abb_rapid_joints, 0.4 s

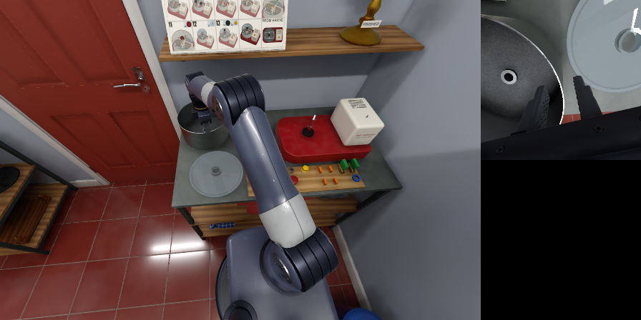R joints -23 60 47 0 73 -78, 627 235 165, 0 -1 -100, -98 -18 0, 34. Torso joints 539. Base. Camera 13 147 773, 57 -6 -82, -11 -99 0
MoveAbsJ [-22.6,60.4,47.2,-0.4,72.6,-77.8], vmax, fine, tool0;
g_MoveTo 34.4;
Set_torso [538.6];
Set_base [0.0,0.0,0.0];

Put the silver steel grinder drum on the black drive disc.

MoveAbsJ [-22.9,61.8,46.4,-0.4,72.1,-77.5], vmax, fine, tool0;
